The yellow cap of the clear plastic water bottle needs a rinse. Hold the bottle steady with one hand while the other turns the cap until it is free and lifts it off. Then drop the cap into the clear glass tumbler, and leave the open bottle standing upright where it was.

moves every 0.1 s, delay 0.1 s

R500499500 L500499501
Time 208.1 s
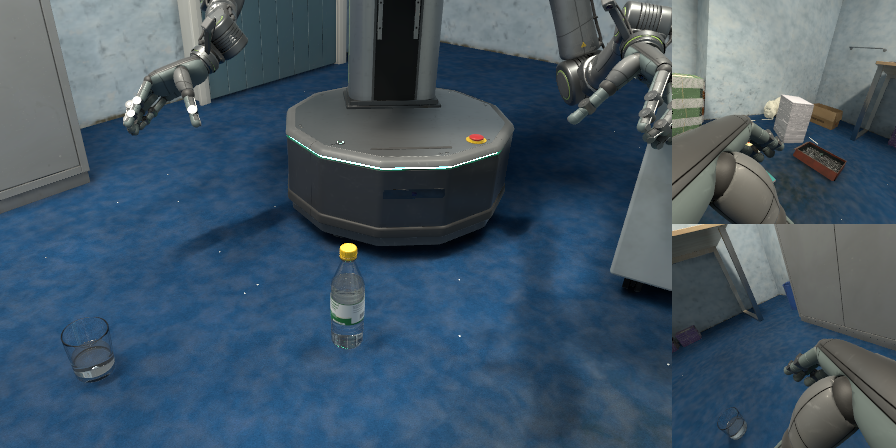C530 R412604526501563423400504502114t518487647i525624648m505625649r485625645l467623622e426564651 L604577454435564459464521591114t518513647i525376648m505376649r485375645l467377622e643594571

hold
Ri501500500r500488501l500497501
Ri502500500m502500500r500451492l502474508
Ri503500500r502430465l507437495
Rm502500500r503439437l509428462
Rr503471444l505453445
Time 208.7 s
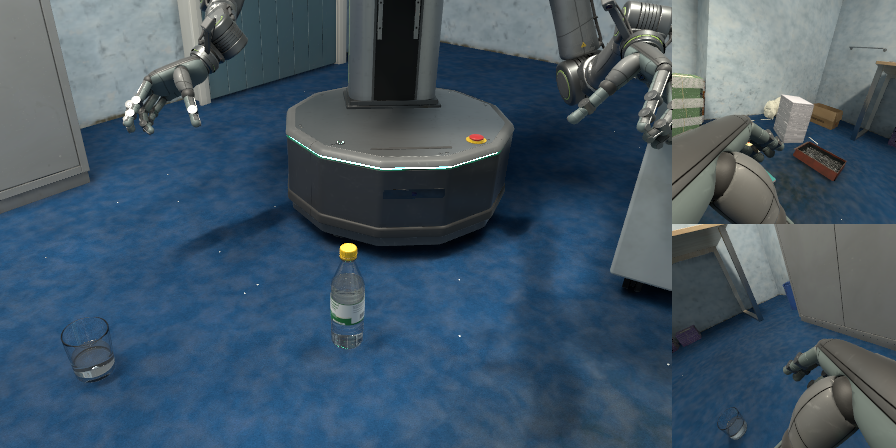C530 R412603526501563423400504502114t518487647i527624649m506625649r486563625l471577627e426564651 L604577454435564459464521591114t518513647i525376648m505376649r485375645l467377622e643594571

Rm501500500l502486454
Rr500500491l500500480
Rl501500495
R500502501r500500498l501500498 L500501500
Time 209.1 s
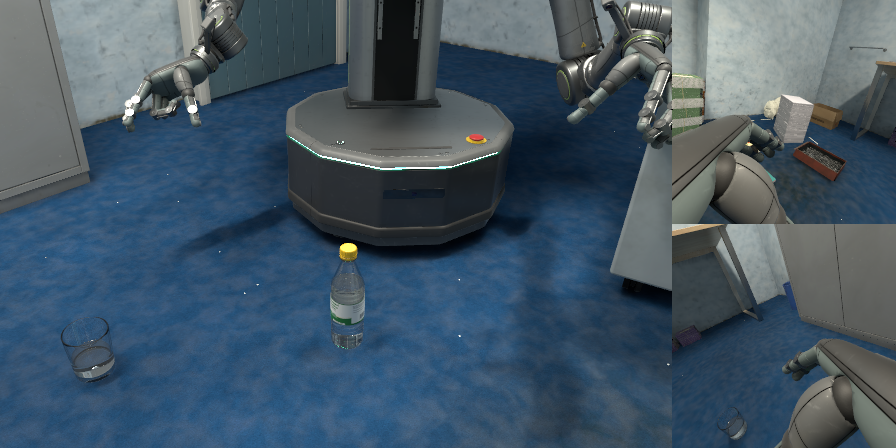C530 R412603526501563423400504502114t518487647i528624648m507625649r488548580l474546573e426564651 L604577454435564459464521591114t518513647i525376648m505376649r485375645l467377622e643594571

R500507501r500500499e501508501 L500507500e500508500
R500516501e501517501 L500516500e500517500
R500524500e501525500 L500525501e500524501
R500530500e504528500 L500531500e498527503
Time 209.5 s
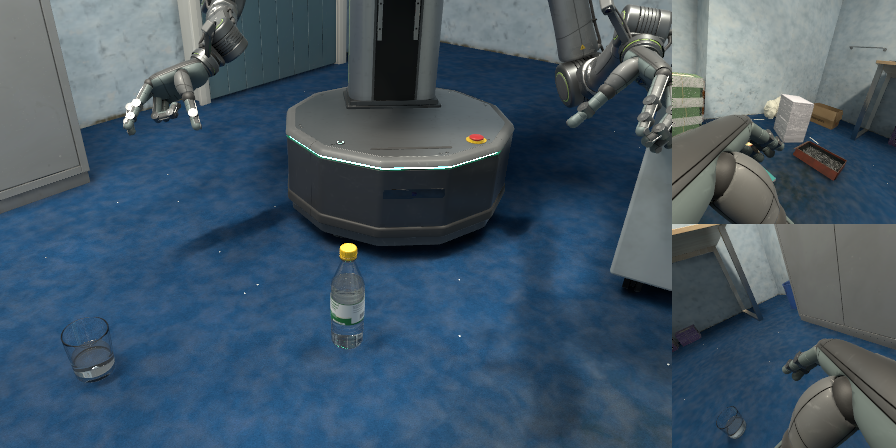C530 R412607526501563423400504502114t518487647i528624648m508625649r488548579l475546571e427569651 L604580454435564459464521591114t518513647i525376648m505376649r485375645l467377622e643599572

R500529500e504528500 L500529500e498526503
R500526501e502526501 L501526500e499525501
R500523501e500524500 L501523501e501524500
R500523501e500524500 L501523501e501525500
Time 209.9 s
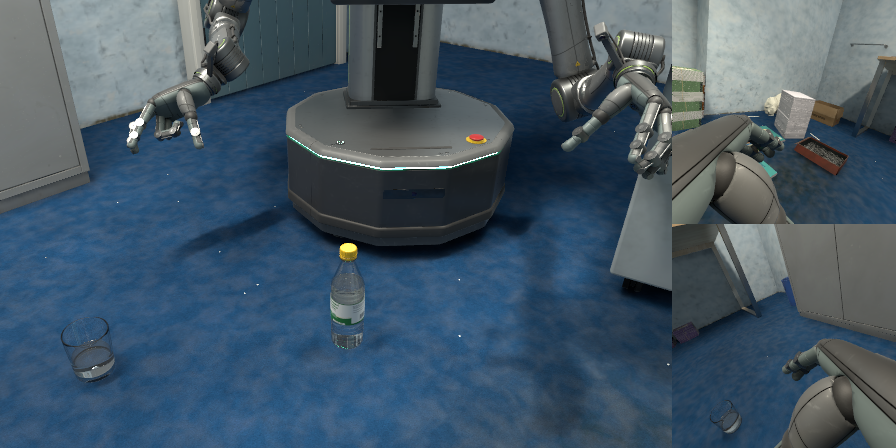C530 R412618526501563423400504502114t518487647i528624648m508625649r488548579l475546571e428578651 L604591454435564459464521591114t518513647i525376648m505376649r485375645l467377622e642608572

R500523500e499525500 L500523501e500525500
R500523500e499525500 L500523501e500525499
R500522500e498524500 L500522500e501525499
R500517500e495521500 L500517500e503523496
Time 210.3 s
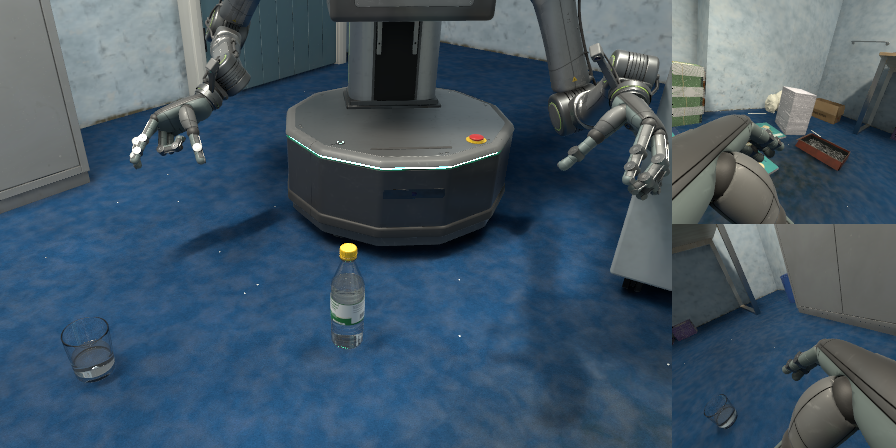C530 R412627526501563423400504502114t518487647i528624648m508625649r488548579l475546571e427587651 L604600454435564459464521591114t518513647i525376648m505376649r485375645l467377622e642617572

hold
hold
hold
hold
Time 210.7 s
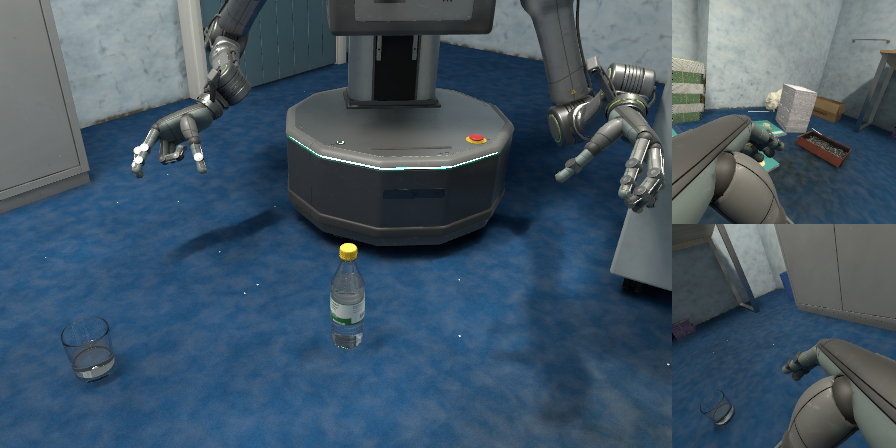C530 R412629526501563423400504502114t518487647i528624648m508625649r488548579l475546571e426590651 L604603454435564459464521591114t518513647i525376648m505376649r485375645l467377622e643620571

hold
hold
L486500496503503500500t500497501i500503501m500503500r500503500l500502501
L471501491507507499500t500493501i500507501m500507500r500507500l500505503
L452505485510512499500t500490501i500510501m500510500r500510500l500507504
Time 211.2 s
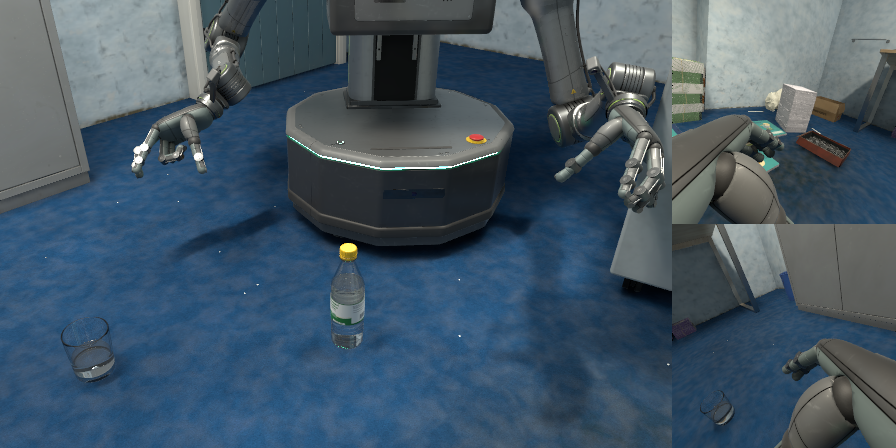C530 R412630526501563423400504502114t518487647i528624648m508625649r488548579l475546571e426590651 L602603453434565462465519592114t518511647i525377649m505377649r485377645l467378623e639621567

L441512482513516499500t500495501i500506500m500501500r500506500l500504502
L434521481513519501500t500491501i500503500m500502500r500505500l500504502
L434528481512521502500t500501500i500499500m500502500r500501500
L436535484510522503500t500499499i500502500m500505500r500503500l500501501
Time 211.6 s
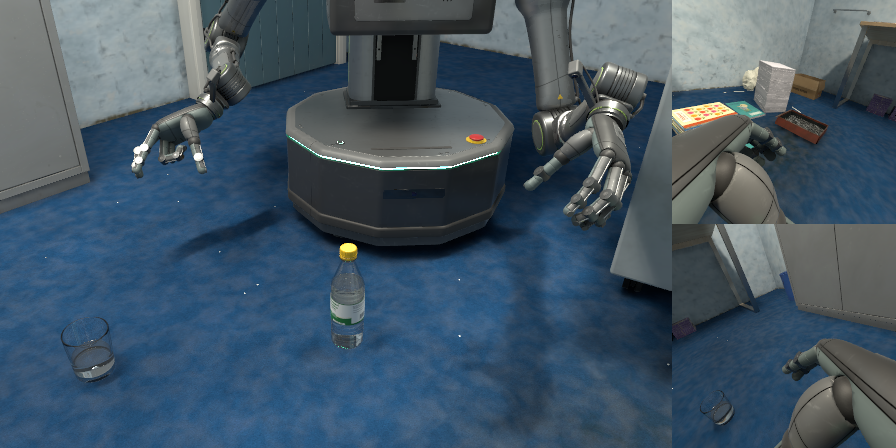C530 R412630526501563423400504502114t518487647i528624648m508625649r488548579l475546571e426590651 L581609448429569485484505599099t518501649i525386650m505382649r485385645l467386627e622620551

L438540486508522504500t500500499i500503500m500505500
L440544489507521506500
L442546491506521507500t500489501i500504500m500504500
L446547494504520508500t500499500i500499500m500501500
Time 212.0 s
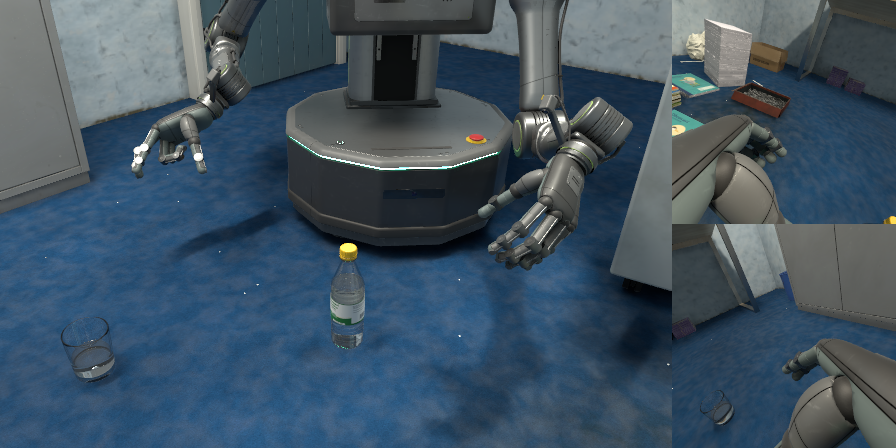C530 R412630526501563423400504502114t518487647i528624648m508625649r488548579l475546571e426590651 L558623444425564513512494599094t518500648i525389650m505388649r485387645l467387627e609617541

L449546497503519508500i500499500
L454543501502517508500m500499500
L459538504502515508500
L462536506501514508500
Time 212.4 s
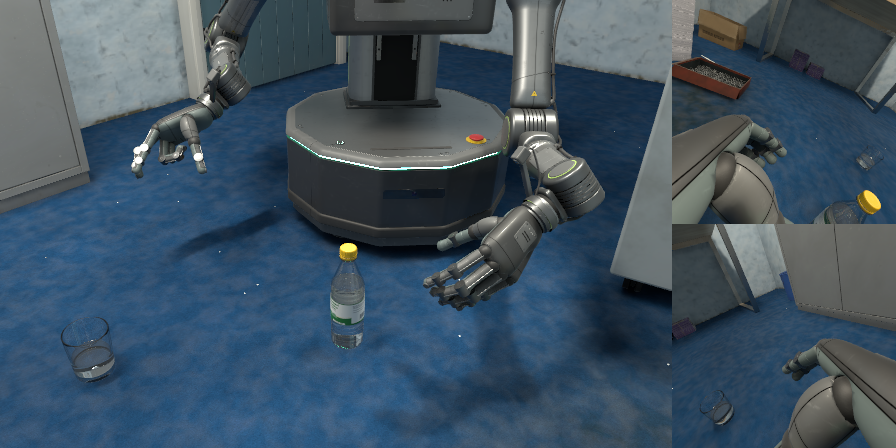C530 R412630526501563423400504502114t518487647i528624648m508625649r488548579l475546571e426590651 L540638444424556534536493593093t518499648i525388650m505389649r485387645l467386627e601611532

L466532507500513508500t500501500
L469528509500512508500
L472525510500510508500
L475521511500509507500
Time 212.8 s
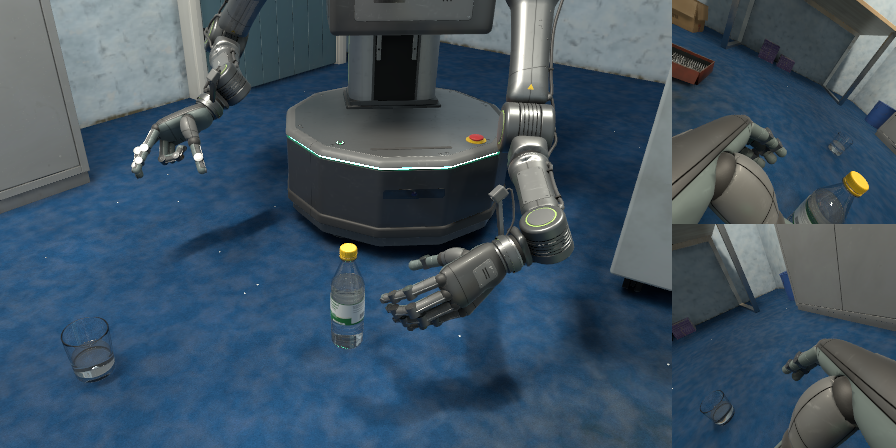C530 R412630526501563423400504502114t518487647i528624648m508625649r488548579l475546571e426590651 L527649448425547547552496585094t518500648i525388650m505389649r485387645l467386627e596604523

L479516511500507505500
L487509508500505503500
hold
hold
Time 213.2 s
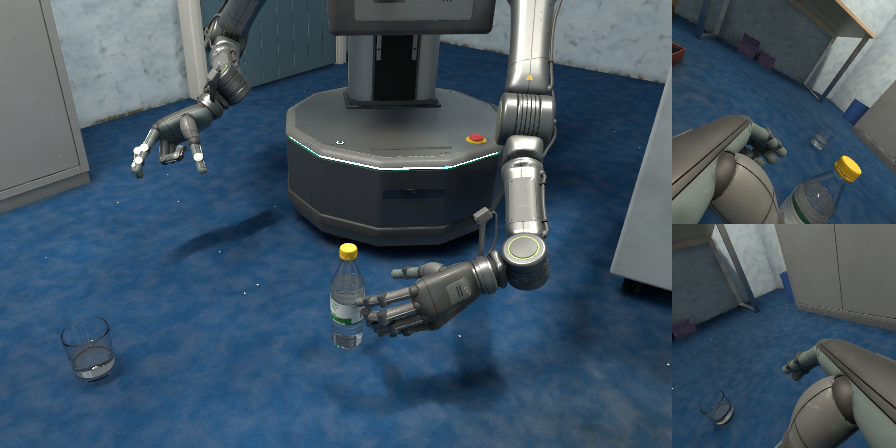C530 R412630526501563423400504502114t518487647i528624648m508625649r488548579l475546571e426590651 L521654451427542554559500581094t518500648i525388650m505389649r485387645l467386627e593598516

hold
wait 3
L500498500
hold
hold
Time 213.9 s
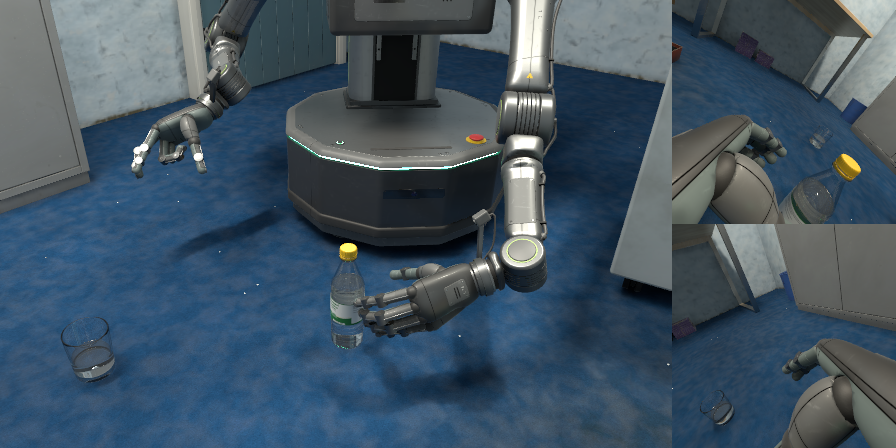C530 R412630526501563423400504502114t518487647i528624648m508625649r488548579l475546571e426590651 L521654451427542554559500581094t518500648i525388650m505389649r485387645l467386627e593598516

hold
L494505506t500499500m500502500r500502500l500510503
L487512512t500496500i500503500m500505500r500505500l500513503
L480518518r500505500
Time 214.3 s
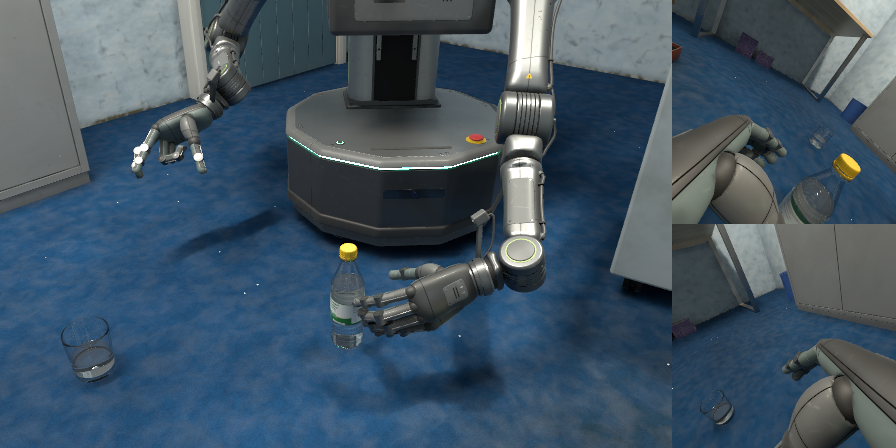C530 R412630526501563423400504502114t518487647i528624648m508625649r488548579l475546571e426590651 L518657454427542554559500581090t518498648i525390650m505392649r485390645l467397630e592599517

L477519519t500496500m500505500r500505500l500506500
L478516518t500496500i500503500m500505500r500505500l500505500
L481512515t500496500m500505500r500505500l500505500
L487508511t500496500i500503500m500505500r500505500l500506500
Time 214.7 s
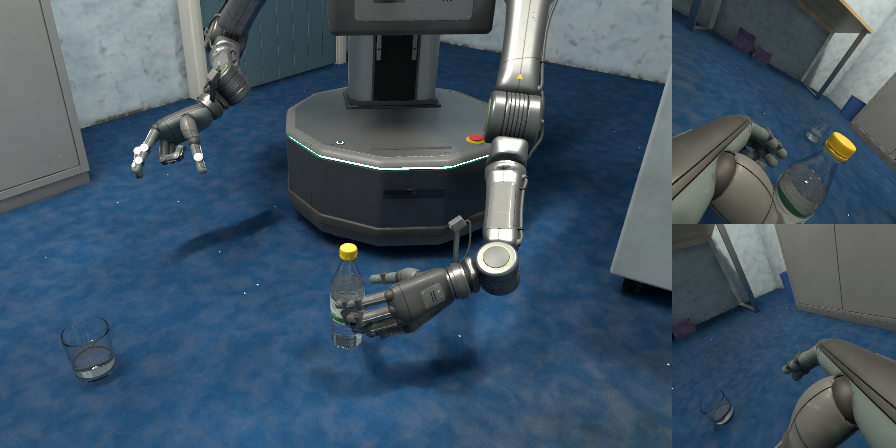C530 R412630526501563423400504502114t518487647i528624648m508625649r488548579l475546571e426590651 L511662459427542554559500581081t518494648i525393650m505397649r485396645l467403630e587600519

L490505508t500496500i500503500m500505500r500505500l500505500
Lt500496500m500505500r500505500l500505500
L498501502t500496500i500503500m500505500r500505500l500505500
Lt500496500i500503500m500505500r500505500l500505500
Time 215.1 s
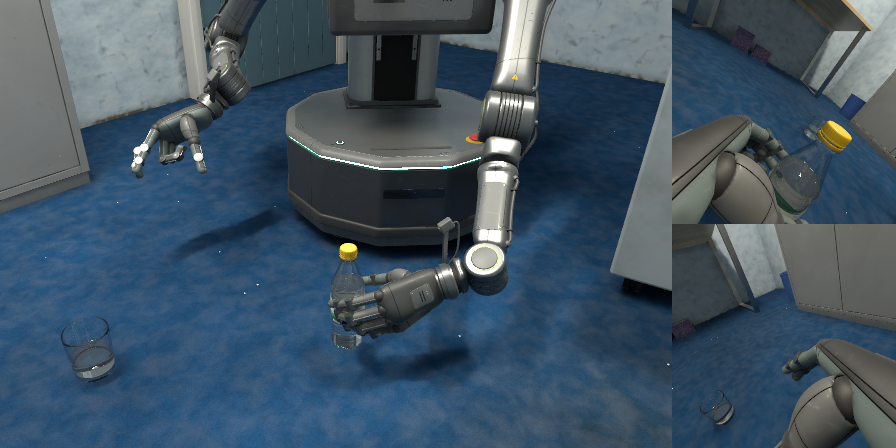C530 R412630526501563423400504502114t518487647i528624648m508625649r488548579l475546571e426590651 L508664461427542554559500581072t518490648i525396650m505403649r485402645l467410630e585600520

Lt500496500m500505500r500505500l500505500
Lt500495500i500503500m499500500r500505500l500505500
Lt500495500i500503500m500499500r500505500l500505500
Lt500495500i500503500r500505500l500505500
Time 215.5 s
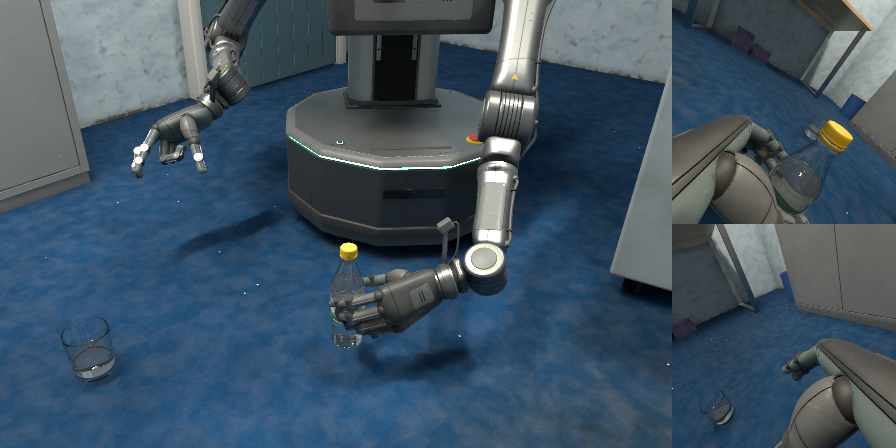C530 R412630526501563423400504502114t518487647i528624648m508625649r488548579l475546571e426590651 L508664461427542554559500581065t518484648i525399650m504404649r485408645l467416630e585600520

Lt500495500i500504500r500505500l500505500
Lt500495500r500505500l500505500
Lt499500500i500504500r499500500l500505500
Li500505500r500499500l500505500
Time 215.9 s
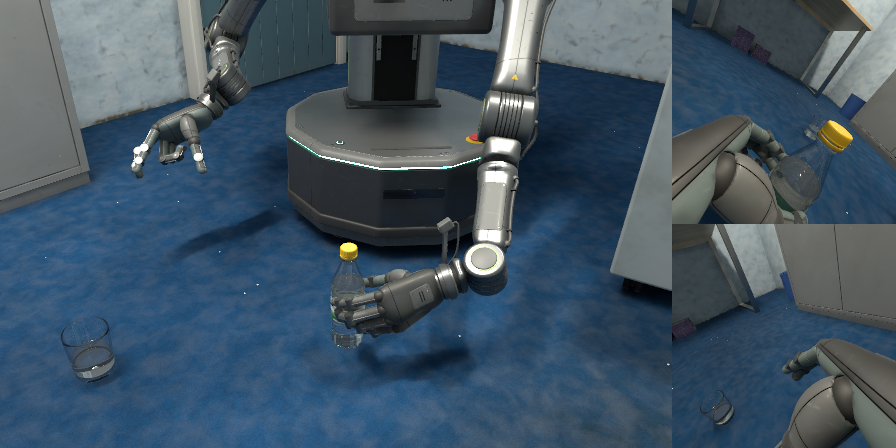C530 R412630526501563423400504502114t518487647i528624648m508625649r488548579l475546571e426590651 L508664461427542554559500581061t518482648i525403650m505404649r485412645l467422630e585600520

Ll500505500
Li500505500l500505500
R502499498t500502501i500496501m500498500 Lt501491499i500504499m500502499r500501500l500483500
R506498487501500499500t500505501i500492501m500495500 Lt502478497i500510499m500506499r500502500
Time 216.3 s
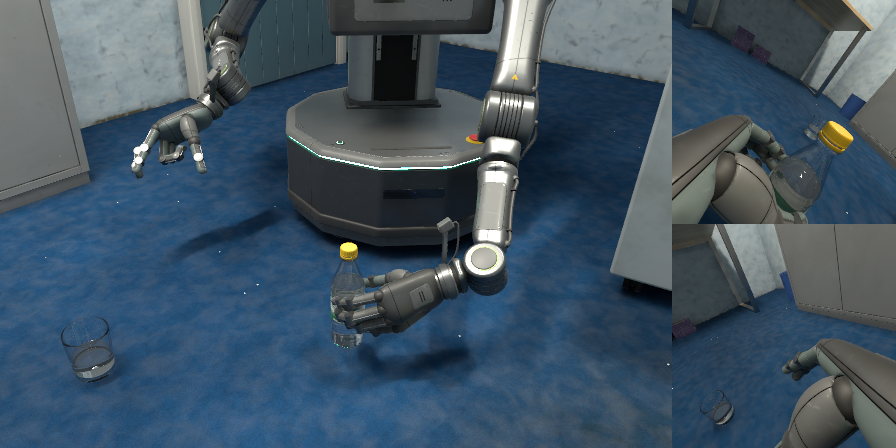C530 R412630526501563423400504502114t518487647i528623649m508624649r488548579l475546571e426590651 L508664461427542554559500581059t518483648i525407650m505404649r485411645l467424630e585600520

R513497473503499499500t500508501i500490501m500492500 Lt503467493i500516497m500509498r500503499
R522495456505498498500t500510501i500490500m500490500 Lt502467492i500518497
R529494443507497498500t500510500i500490499m500489500 L500497500t502468492i499521496m500510498r500505499l500501500
R534493435509495497500t500507500i500490499m500489500 L500493498499498500500i499521496m500510498
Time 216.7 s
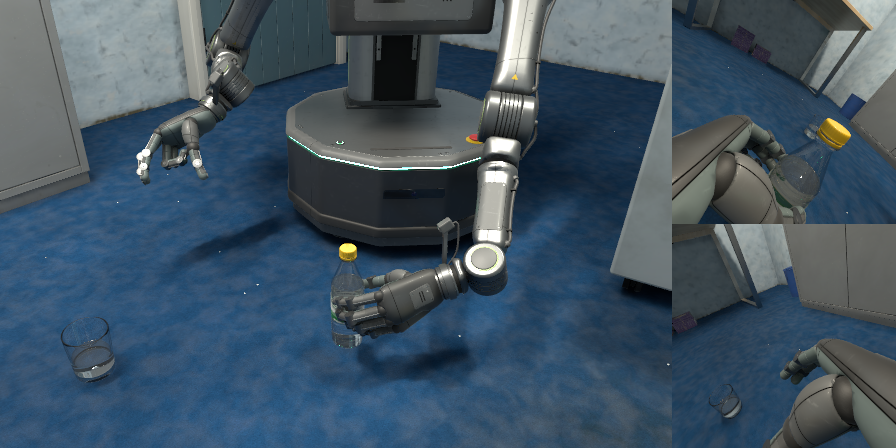C530 R419629513504567426400506500096t518498649i528609649m507613649r488548579l475546571e429603636 L508664461427542554559500581051t518476648i525407649m505407649r485412644l467409630e585600520

R536493433510493498500i500490500m500489500 L500486496499496500500l500502500
R537492434510492499500t500501498i500490500m500489500 L501479490500493501500r501505499
R537492434510492500500t500505499i500494500m500489500 L502475482500490501500
R538491434511492500500t500508500i500495500m500495500 L503474472500486501500
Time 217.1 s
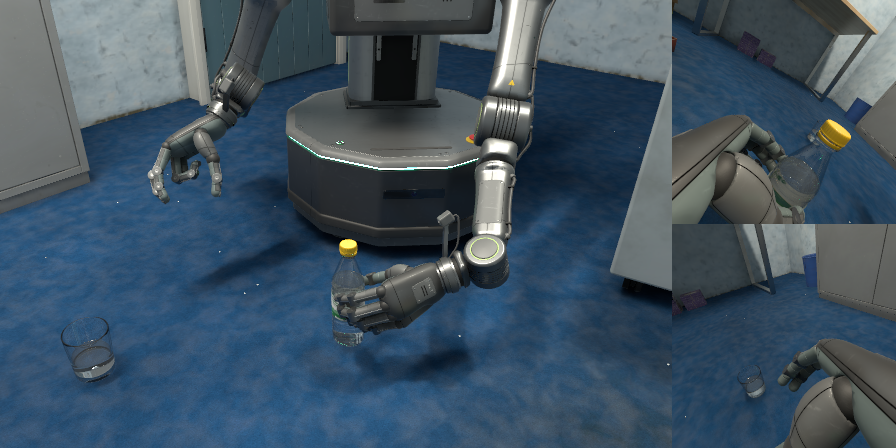C530 R433627487511577437401508492075t518505648i528597649m507598649r488548579l475546571e437619604 L509658456422543546551500586050t517476648i524409649m505409648r485413644l468410630e586606527

R538491434511492500500t500510500m500495500 L504476465500483501500
R538490434511493501500t500506500 L505480461500481501500
R538490435511494501500t500505500m500498500 L505484460500481501500
R540489435511495501500t500505500 L505487460499481500500
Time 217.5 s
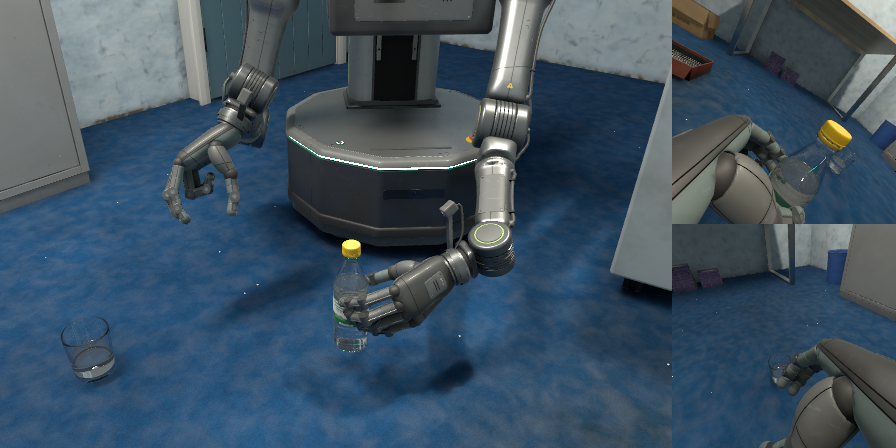C530 R445625466515584448401509485065t518512648i528595649m507595649r488548579l475546571e450624570 L510652444415542531534500594050t517476648i524409649m505409648r485413644l468410630e586607529

R541489436511496501500t500503500i500498500m500498500l500500499 L506489461499480500500
R543488437511497502500t500508500i500495500m500496499r500501498l500501498 L507491461499480500500
R545488439511497502500t500502500i501500500m501500500r500501500l500500499 L508492461500480501500
R548488441512498503500i500501500m500502500r500500501 L509493459500480500500
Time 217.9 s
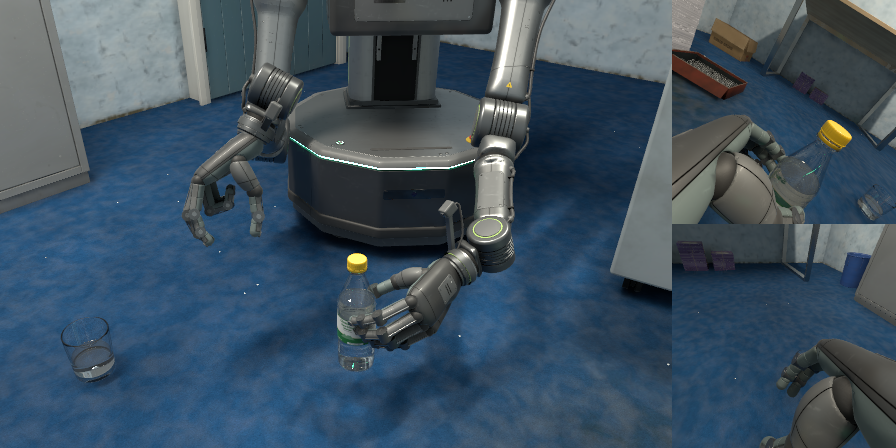C530 R460622444516591461402510482056t518519648i528592649m508592649r488548577l474547570e466619540 L512649429410542510511500599050t517476648i524409649m505409648r485413644l468410630e585606528

R551488443512499503500l501500501 L510495459500480500500
R554487446511499504500 L512496462499482500500
R556486449511499504500 L514497466499484500500
R557487454511500505500 L516498473500487500500
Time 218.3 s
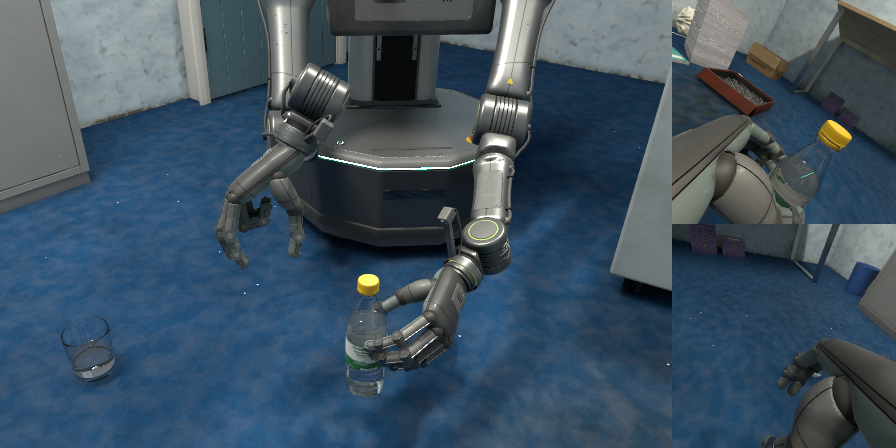C530 R479619425512596475402508482060t518517648i528594649m507595649r488548579l475547571e482606517 L516648414410542490489500599050t517476648i524409649m505409648r485413644l468410630e584602523

R558487459510501505500 L516498480500490500500
R556488466509501505500 L514499489500493500500
R553489472508502505500 L511498496
R550491478507502504500 L509499500500497500500
